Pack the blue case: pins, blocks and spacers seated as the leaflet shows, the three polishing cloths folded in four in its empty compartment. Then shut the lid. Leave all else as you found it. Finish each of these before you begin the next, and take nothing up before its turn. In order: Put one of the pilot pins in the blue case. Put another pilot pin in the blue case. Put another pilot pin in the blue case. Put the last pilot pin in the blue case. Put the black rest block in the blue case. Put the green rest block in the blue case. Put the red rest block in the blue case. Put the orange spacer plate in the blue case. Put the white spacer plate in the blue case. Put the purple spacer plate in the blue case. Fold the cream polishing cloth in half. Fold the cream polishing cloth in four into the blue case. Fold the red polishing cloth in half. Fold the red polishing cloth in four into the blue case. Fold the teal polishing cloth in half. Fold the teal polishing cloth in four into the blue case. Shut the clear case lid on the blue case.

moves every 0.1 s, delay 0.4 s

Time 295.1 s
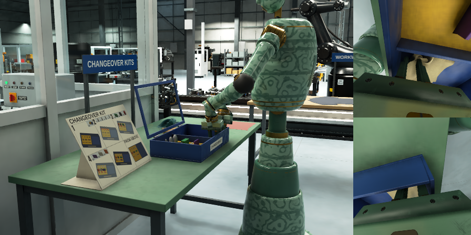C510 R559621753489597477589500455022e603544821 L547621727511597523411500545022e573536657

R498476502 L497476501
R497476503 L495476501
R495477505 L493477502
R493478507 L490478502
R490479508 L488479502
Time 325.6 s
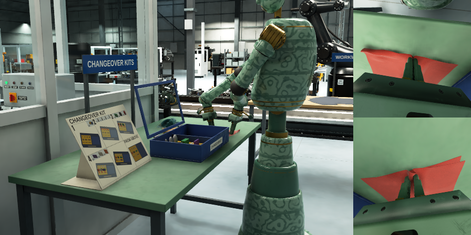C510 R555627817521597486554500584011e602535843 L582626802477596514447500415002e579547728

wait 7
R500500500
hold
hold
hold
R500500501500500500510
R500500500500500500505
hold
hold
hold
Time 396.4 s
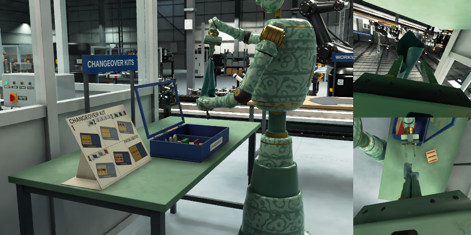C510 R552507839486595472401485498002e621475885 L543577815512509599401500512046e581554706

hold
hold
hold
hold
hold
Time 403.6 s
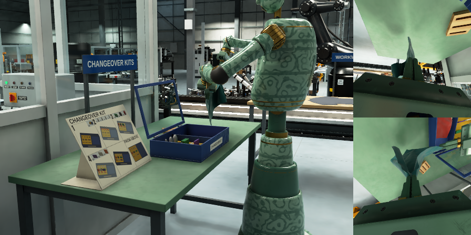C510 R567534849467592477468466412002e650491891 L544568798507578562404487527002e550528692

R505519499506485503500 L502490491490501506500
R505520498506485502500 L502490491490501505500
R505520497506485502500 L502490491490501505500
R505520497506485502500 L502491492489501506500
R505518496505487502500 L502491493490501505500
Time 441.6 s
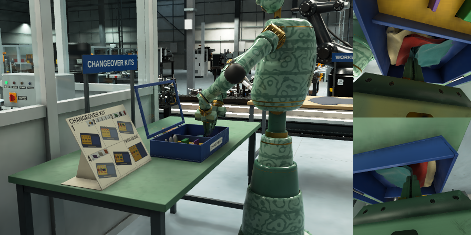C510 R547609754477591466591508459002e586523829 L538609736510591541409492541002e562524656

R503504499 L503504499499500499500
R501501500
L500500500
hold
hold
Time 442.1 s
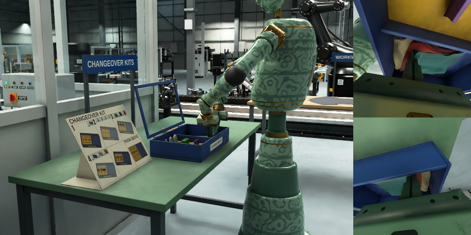C510 R551615752483591463591500458002e588526827 L542615734516591538409499541002e563527658

hold
R502499499500500500524 L502498499500500500524
R505497497 L505496498
R507494496 L507494497
R507490496 L507491496
R506486498 L505486497
R504482500500499499500e493487506 L502481498
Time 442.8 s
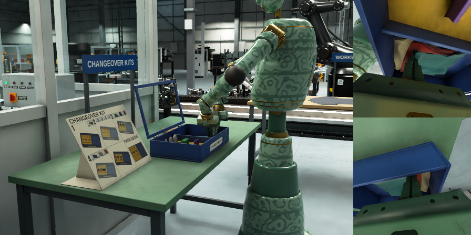C510 R551615752483591463591500458008e588527827 L543615734516591537409500541017e563527658

R501478503501499499500 L499477499499501501500
R498476504502500499500 L496475499498501501500
R496475506503500498500 L493475499497500501500
R495475507504500498500 L490476498497500501500
R494476508504500498500 L489476497496500501500
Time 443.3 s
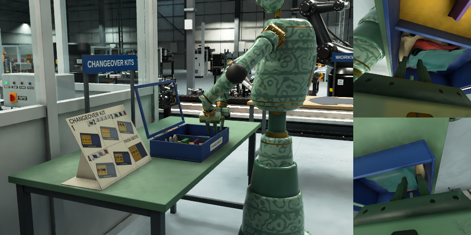C510 R554609751483591463591500459026e587524829 L545609732516591537409500541026e563524654

R494477509504500498500 L489476497496500502500
R493477510504500498500 L488477498496500502500
R493477509504500498500 L487478498496500502500
R493480508504500498500 L488479498496500501500
R494483508504500498500 L490482497497500501500
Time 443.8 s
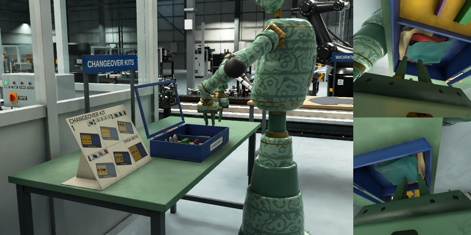C510 R552596754486594468591500459026e582514832 L541596731514594532409500541026e561517652

R496485507503499498500 L492485498497500501500
R497487505502500499500 L493488498497500501500
R497491504502500499500 L495490499
R498494503 L497493500499500501500
R499496501501500500500 L498496500
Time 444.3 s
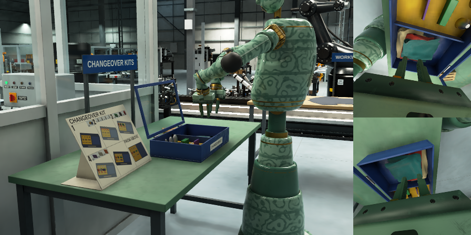C510 R548585759489596475591500459026e579504834 L535584730511596526409499541026e558511652

hold
hold
hold
B502501495
B506506482
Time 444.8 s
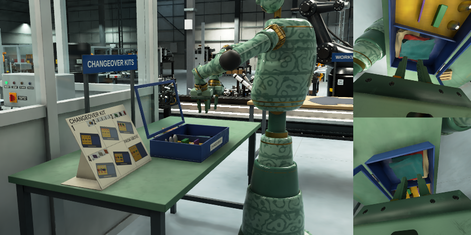C510 R547581761491597478591499459026e578500834 L532580729509597523409499541026e556509652

B512511465
B518515450
L498501500 B522518441
B522519439
B520517444
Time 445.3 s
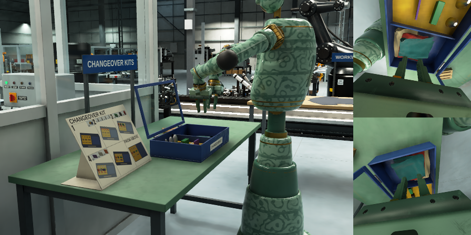C510 R546580763489597478590500456026e579500835 L530580732510597522410499544026e553509653

R502499500 B516513456
B510508473
hold
hold
hold
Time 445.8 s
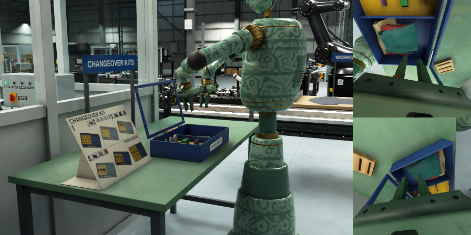C510 R535580778486597481579500438026e583500841 L514580751515597520421499562026e521509669

hold
hold
hold
hold
hold
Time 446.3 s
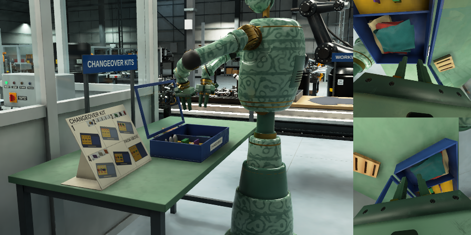C510 R535580780485597481577500436026e585500843 L512580754515597519423499564026e514509673

R503498504500500500514 L500494499501499501493
R505497509 L499487497502498501500
R508496514 L498480496503496502500
R511495518 L497475494503495503500
R513494522 L495470493504494504500
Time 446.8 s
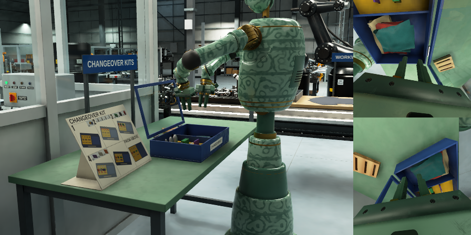C510 R535580780485597481577500436027e585500843 L512580754515597519423499564026e514509673

R515494525 L494466492504494504500
R515494526 L493465491504494504500
R515495526501500499500 L492466491504494503500
R516496526 L491466491504494503500
R516497526 L490466490504494503500
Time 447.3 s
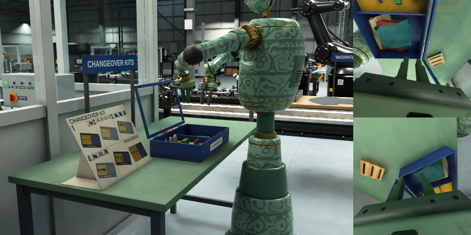C510 R540578790485597481577500436040e590498850 L510567751508596526418491557019e516504666

R516498526501501500500 L490467489503495503500
R516499525501502499500 L489467489503496503500
R517499525 L487468488502496502500
R517500526500501499500 L484469488502496501500
R516502526501502499500 L481470489502496501500
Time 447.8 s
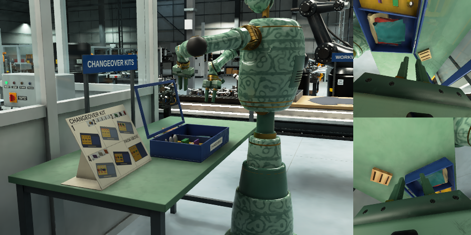C510 R548575804485597482577500436040e600495862 L505549745498594534413482546019e520494656

R516503525501502499500 L479473491501496501500
R517503525501502499500 L474477493501497500500
R517504525501503499500 L471482496500498499500
R517504525501503499500 L468489499499498497500
R517505525501503499500 L466496502498499496500
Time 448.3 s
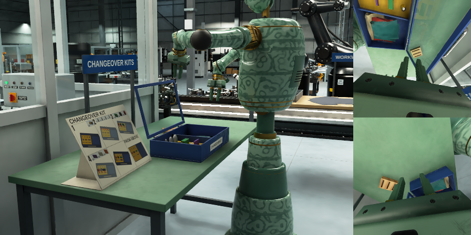C510 R557576817486598484574500433040e612493870 L497532739492593537411477539019e524487650

R517506525501503499500 L466503505498500496500
R517506525501503499500 L466507507497500496500
R517506524500503499500 L468512507497501494500
R517506524500504499500 L471515507497501494500
R515506522501503499500 L475517507496501494500
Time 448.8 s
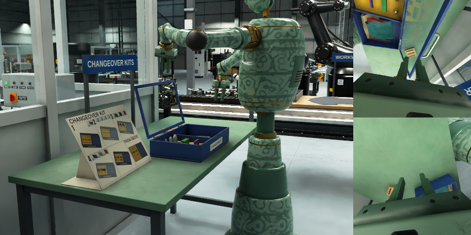C510 R566578831486598486571500429040e625493876 L480526738496593536409482536019e519488655

R513506519501503499500e514497503 L480518506496501494500
R511505514 L486516505497501495500e491502524
R508503510501502500500 L492512503498501497500
R504501505 L497506501499501499500
R502500501500500500500
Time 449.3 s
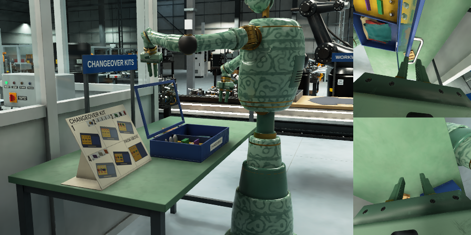C510 R574582844487598488567500426040e637493879 L464533742508595530408495539019e511491671

hold
L500500500
hold
L500500500
L500501500
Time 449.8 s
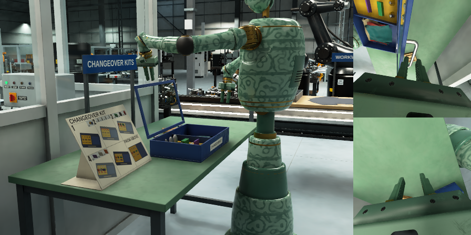C510 R577583847487598489565500424040e640492880 L461537743513595528409500541019e508492679

L501503501499500499500
L501504502
L501505502500500499500
L501505502500500499500
L501505501499500498500
L501505501
L501505502
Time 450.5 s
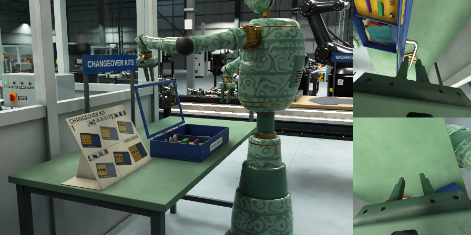C510 R577583847487598489565500424040e640492880 L461538744514595527409501541019e508493680

L501505503500500499500
L501505502499500498500
L501505502
L500504502499500499500
L501504502
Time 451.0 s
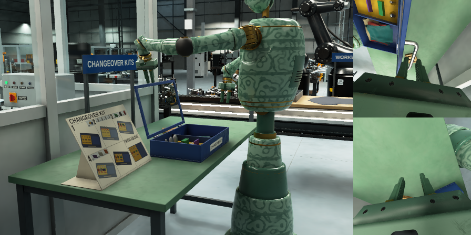C510 R577583847487598489565500424040e640492880 L462541745516595527409504541019e507494682

L501505502500500499500
L501505502500500499500
L501505502500500499500
L502505501499500499500
L502505501499500498500
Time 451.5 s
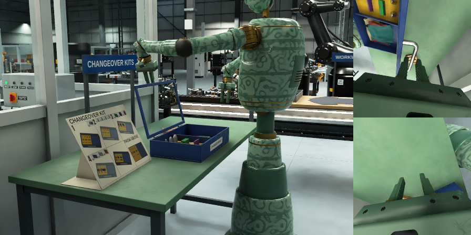C510 R577583847487598489565500424040e640492880 L462544746518595525409507541019e507495684

L502504502
L501503502
L501502500
hold
hold
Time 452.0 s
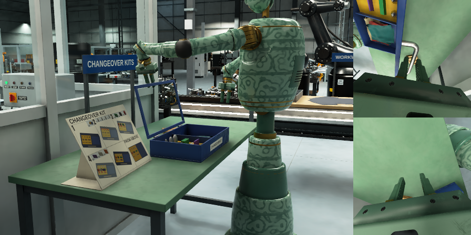C510 R577583847487598489565500424040e640492880 L462547747521595524409509541019e506496686

hold
L500499500500500499494
hold
L500499500500500500496
hold
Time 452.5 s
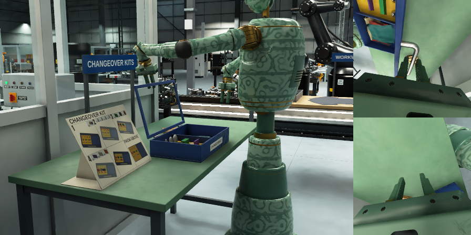C510 R577583847487598489565500424040e640492880 L463548747521595524409510541019e506497687

L499500501500500500497
hold
hold
L499500501500499501497
hold
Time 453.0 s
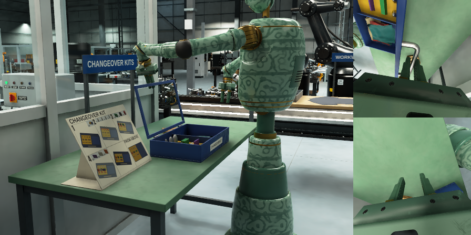C510 R577583847487598489565500424040e640492880 L463548747522595524409511541010e506497687

hold
L502499499
L506497498
L511495495
R501499500 L516493493
L520492491
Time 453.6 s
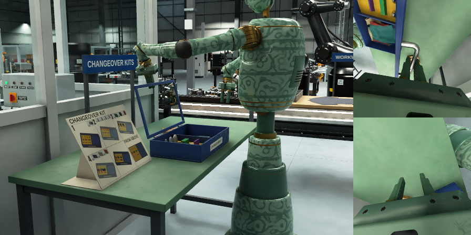C510 R577583847487598489565500424040e640492880 L463548747522595524410510542010e506497687

L524492490
L527492489501499500500
L529493488
L530495487
L530496487501499499500
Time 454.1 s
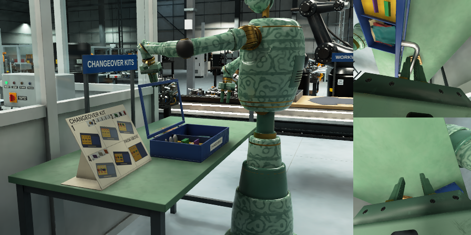C510 R577583847487598489565500424040e640492880 L469546744521595524410509542010e508496679

L529498488
L529500488
L530502487501499500500
L530503487
L529505488
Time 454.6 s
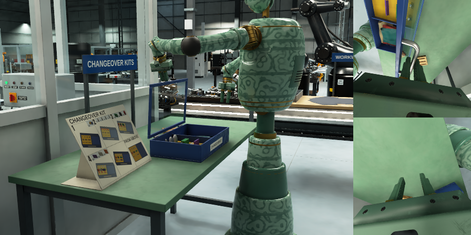C510 R577583847487598489565500424040e640492880 L484543737519595524410507542010e514493664

L528506488
L527507489500499500500
L524508490
L521508492
L517507494
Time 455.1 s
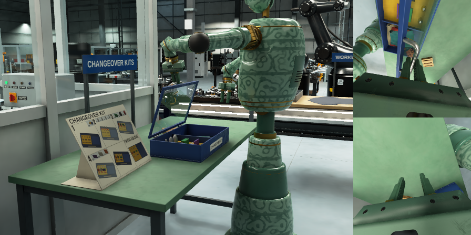C510 R577583847487598489565500424040e640492880 L499544730518595525409506542010e523490652

L512505496
L508503498501499500500
hold
hold
L500499501
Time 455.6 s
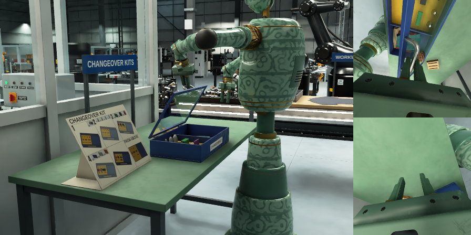C510 R577583847487598489565500424040e640492880 L511548725517595525409506542010e529487645

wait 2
L503501500
L506503499
L510505497
L513507495
L517511494
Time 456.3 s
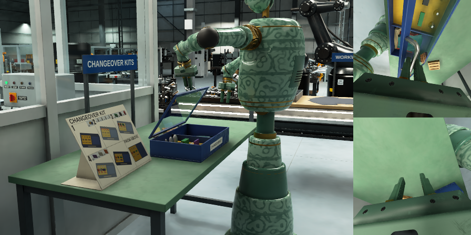C510 R577583847487598489565500424040e640492880 L513550724517595525409505542010e531486643

L519513492501499500500
L521516492
L522519491
L521521491500499500500
L520521492
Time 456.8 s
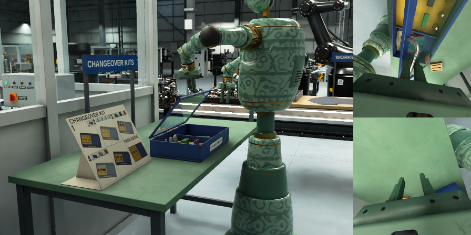C510 R577583847487598489565500424040e640492880 L519553721517595525409505542010e534484641

L518522493500499500500
L517524493
L516525493501499501500
L515526494
L513527495
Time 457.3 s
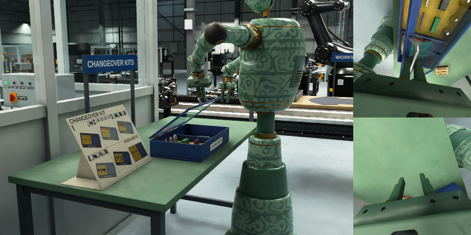C510 R577583847487598489565500424040e640492880 L531564716516595526409503542010e538481638

L512527495
L509525496500499501500
L507524497
L505521498500500500500
L504518499
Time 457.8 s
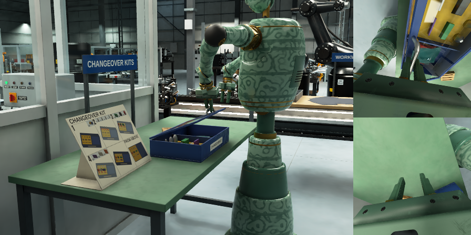C510 R577583847487598489565500424040e640492880 L540578712515595527409502542010e537484638

L502514499
L500509500
L499504501500500501500
hold
hold
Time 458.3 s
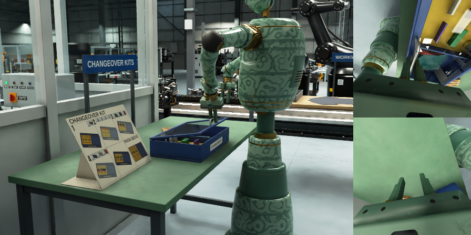C510 R577583847487598489565500424040e640492880 L545590710514595528409501542010e535490640

hold
hold
L498501501
L499503500
L500504500
L500505500
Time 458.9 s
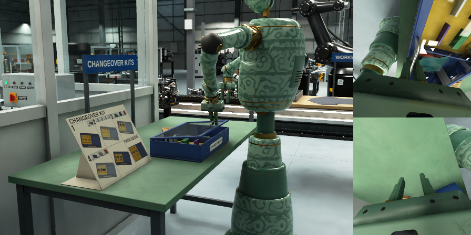C510 R577583847487598489565500424040e640492880 L546593710513595528409501541010e534492641

L500505500
L500504500
L500504500
L500505500
L500505500
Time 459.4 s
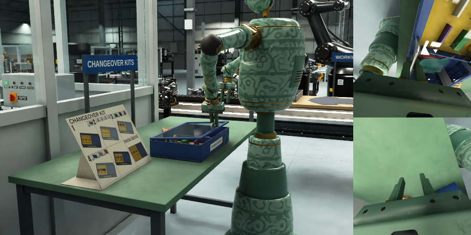C510 R577583847487598489565500424040e640492880 L546595710513595528409500541010e534493641

L500504500
L500504500
L500503500
L500503500500500500500
L499502500
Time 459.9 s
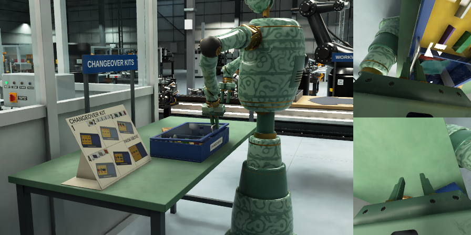C510 R577583847487598489565500424040e640492880 L547598709513595528409500541010e533495642

L499502500
L499502500
L499502500
L499502500
L499502500
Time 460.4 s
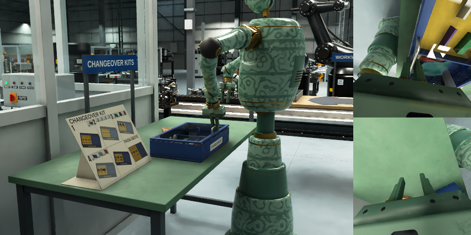C510 R577583847487598489565500424040e640492880 L547600709513595528409500541010e533496643

L499502500
L499503500
L499499500
hold
hold
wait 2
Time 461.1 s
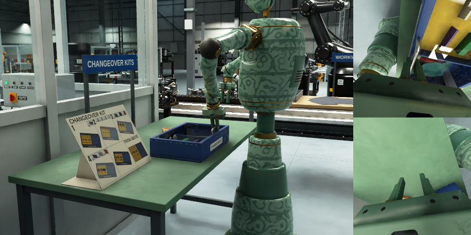C510 R577583847487598489565500424040e640492880 L547601709513595528409500541010e533497643

hold
L499500500500500501530
hold
L499500500
hold
L500500500
hold
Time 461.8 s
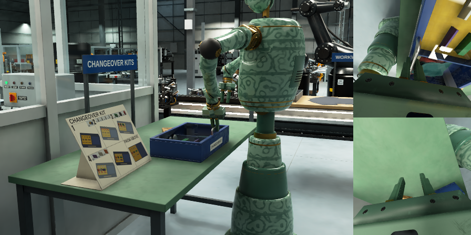C510 R577583847487598489565500424040e640492880 L547601709513595528409500541014e533497643

hold
L500495498
L499490497
L498484495
L497479492
L496476488
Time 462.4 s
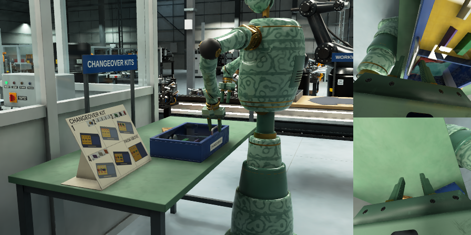C510 R577583847487598489565500424040e640492880 L547601709512595528409499541040e533497643

L495475485
L494477482
L495480478
L496484474
L496487472500500499500
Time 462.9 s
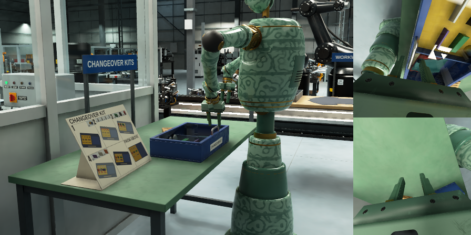C510 R577583847487598489565500424040e640492880 L545592705512595528409499541040e536488639

L496489471
L496490472e513476498
L497492473
L498493476
L499495482
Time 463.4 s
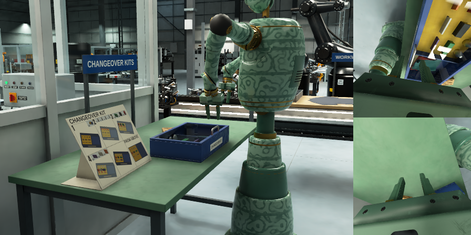C510 R577583847487598489565500424040e640492880 L543582693512595528409500541040e544471635

L499497487
L499498493
hold
hold
hold
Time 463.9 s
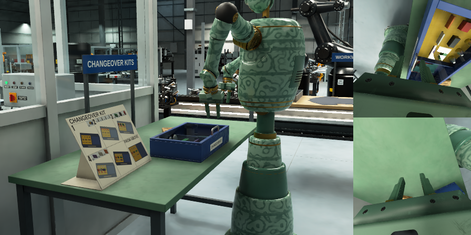C510 R577583847487598489565500424040e640492880 L541578681513595528409500541040e549461635

hold
hold
L501500500
hold
hold
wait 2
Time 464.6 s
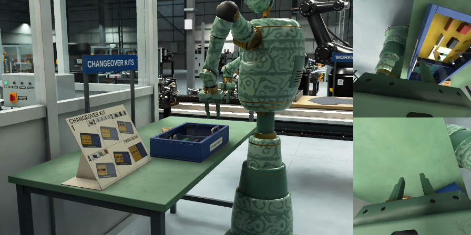C510 R577583847487598489565500424040e640492880 L541578678513595528409500541040e550460635

hold
hold
hold
hold
hold
